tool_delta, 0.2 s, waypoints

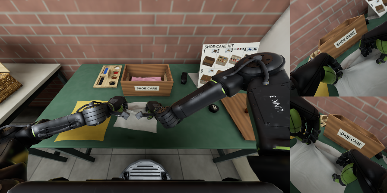R 18 500 300, -21 97 9, -9 -11 99, 35, tips 15 22 124, 21 71 125, 4 72 125, -13 70 121, -28 72 109. L -115 464 309, 16 97 18, -16 21 -97, 0, tips 16 -41 123, 21 -55 125, 4 -54 125, -12 -50 121, -27 -52 109. Base. Head 0 49. Camera 526, 0 75 66, 100 0 0

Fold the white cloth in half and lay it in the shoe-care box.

R500500505501500500501t500499500i500501500m500500500r500502500l500502500 L500500500500500500500t501488496i499508497m499503499r500500500l500500500 B500500500
